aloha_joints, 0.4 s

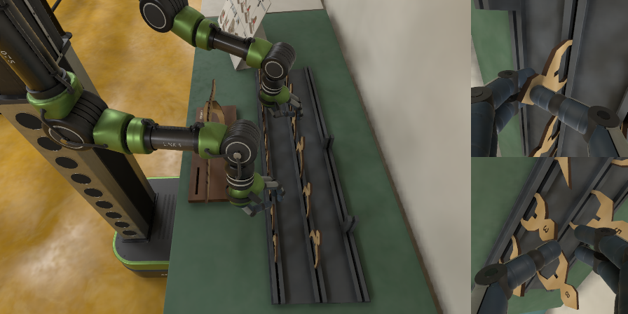R joints 9 -4 96 -19 -93 -44, 486 -298 120, 46 9 -88, 67 61 42, 13, tips 0 3 140, 12 32 147, -12 33 147. L joints -25 19 62 0 -92 26, 581 35 94, 50 8 -86, -87 3 -50, 0, tips 0 -9 135, 12 -22 150, -12 -22 150. Torso joints 817. Base. Camera 451 -653 810, -6 59 -80, 100 0 -7
[-0.430, 0.339, 1.076, -0.003, -1.605, 0.454, 0.00, 0.000, -0.009, 0.135, 0.012, -0.022, 0.150, -0.012, -0.022, 0.150, 0.153, -0.076, 1.670, -0.336, -1.620, -0.767, 0.10, 0.000, 0.003, 0.140, 0.012, 0.032, 0.147, -0.012, 0.033, 0.147, 0.817, 0.000, 0.000, 0.000]

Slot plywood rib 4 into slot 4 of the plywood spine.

[-0.427, 0.219, 1.409, -0.030, -1.799, 0.327, 0.00, 0.000, -0.019, 0.128, 0.012, -0.010, 0.147, -0.012, -0.010, 0.146, 0.153, -0.078, 1.673, -0.337, -1.620, -0.767, 0.11, 0.000, 0.002, 0.140, 0.012, 0.033, 0.147, -0.012, 0.033, 0.147, 0.817, 0.000, 0.000, 0.000]
